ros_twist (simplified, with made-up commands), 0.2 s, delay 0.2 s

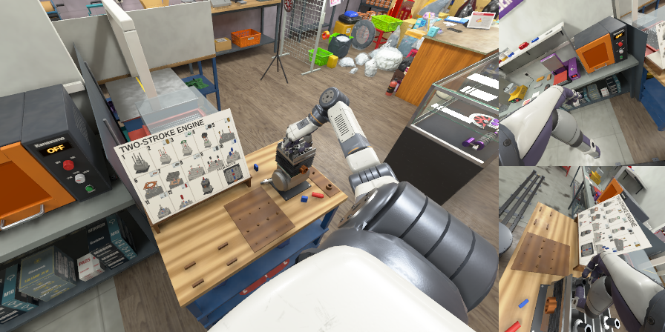R 425 -601 241, 0 -1 -100, 58 81 -1, 10, tips 18 29 107, 17 65 108, 7 43 74, -10 41 65, -22 39 60. L 395 466 515, 0 -17 -98, -100 -1 0, 96, tips 15 12 123, 21 -106 124, 4 -106 125, -13 -107 122, -28 -104 102. Base. Head -44 47. Camera 107 -56 817, 49 -48 -73, -70 -72 0

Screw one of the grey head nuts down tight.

right_twist: {linear: {x: 0.000, y: 0.000, z: 0.000}, angular: {x: -0.01, y: 0.01, z: 0.09}}
right_gripper: {position: 0.010}
right_thumb: {thumb_x: 0.000, thumb_y: 0.000, thumb_z: 0.000}
right_index: {index_x: 0.000, index_y: 0.000, index_z: 0.000}
right_middle: {middle_x: 0.000, middle_y: 0.000, middle_z: 0.000}
right_ring: {ring_x: 0.000, ring_y: 0.000, ring_z: 0.000}
right_little: {little_x: 0.000, little_y: 0.000, little_z: 0.000}
left_twist: {linear: {x: 0.000, y: 0.000, z: 0.000}, angular: {x: 0.00, y: 0.00, z: 0.00}}
left_gripper: {position: 0.096}
left_thumb: {thumb_x: 0.000, thumb_y: 0.000, thumb_z: 0.000}
left_index: {index_x: 0.000, index_y: 0.000, index_z: 0.000}
left_middle: {middle_x: 0.000, middle_y: 0.000, middle_z: 0.000}
left_ring: {ring_x: 0.000, ring_y: 0.000, ring_z: 0.000}
left_little: {little_x: 0.000, little_y: 0.000, little_z: 0.000}
cmd_vel: {linear: {x: 0.000, y: 0.000}, angular: {z: 0.00}}
head: {pan: 0.00, tilt: 0.00}
